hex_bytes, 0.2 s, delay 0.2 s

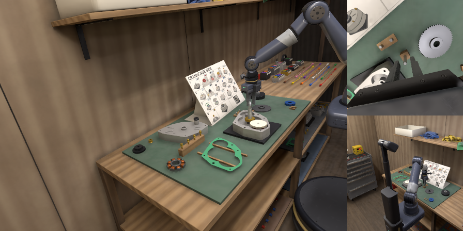R 374 497 1184, 0 100 0, 83 0 55, 30. Base. Camera 581, -5 40 92, 99 13 0

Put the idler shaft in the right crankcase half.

7FA804807800816800EF7800800800
